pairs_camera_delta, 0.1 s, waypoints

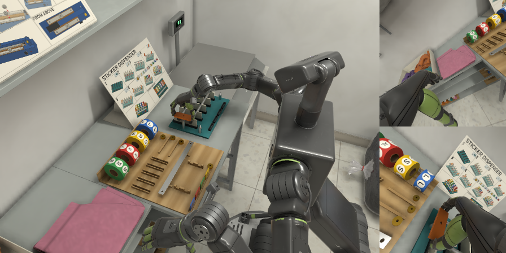R -30 -53 1409, 0 74 68, -92 -27 29, 80, tips 15 -1 125, 24 94 125, 7 94 126, -10 41 60, -22 41 54. L -50 310 802, 1 73 68, 95 20 -23, 96, tips 15 12 123, 21 -106 124, 4 -106 125, -13 -107 122, -28 -104 102. Base. Camera 1792, 0 -73 -68

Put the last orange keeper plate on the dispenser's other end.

R: position x=-1 y=-1 z=+1 rotation rx=+3.0 ry=+0.4 rz=-0.4 grip=-15 thumb thumb_x=+0 thumb_y=+6 thumb_z=+1 index index_x=-1 index_y=-4 index_z=+1 middle middle_x=+0 middle_y=-2 middle_z=+0 ring ring_x=+0 ring_y=+0 ring_z=+0 little little_x=+1 little_y=-1 little_z=+1 | L: position x=+0 y=+0 z=+0 rotation rx=-0.1 ry=-0.5 rz=+0.3 | base forward=+0 left=-1 turn_left=+0.0
